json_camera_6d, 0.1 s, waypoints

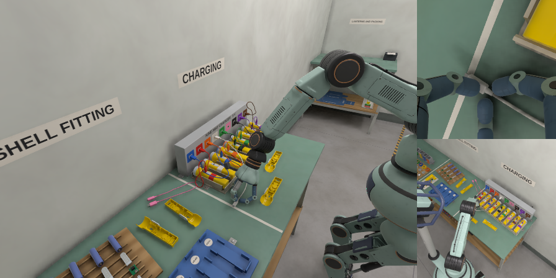R 113 245 867, -36 92 13, 61 13 78, 17, tips 0 -17 133, 15 7 132, -14 7 132. Base. Camera 679, -4 -85 -53
{"arm": {"position": [0.113, 0.245, 0.867], "rotation": [-0.704, -0.363, 0.611, 0.610, 0.132, 0.781], "gripper": 0.017, "thumb": [0.000, -0.017, 0.133], "index": [0.015, 0.007, 0.132], "middle": [-0.014, 0.007, 0.132]}, "base": [0.000, 0.000, 0.000]}

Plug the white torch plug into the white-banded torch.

{"arm": {"position": [0.113, 0.248, 0.868], "rotation": [-0.716, -0.352, 0.604, 0.603, 0.126, 0.788], "gripper": 0.009, "thumb": [0.000, -0.012, 0.133], "index": [0.011, 0.006, 0.133], "middle": [-0.010, 0.007, 0.133]}, "base": [0.000, 0.000, -0.001]}
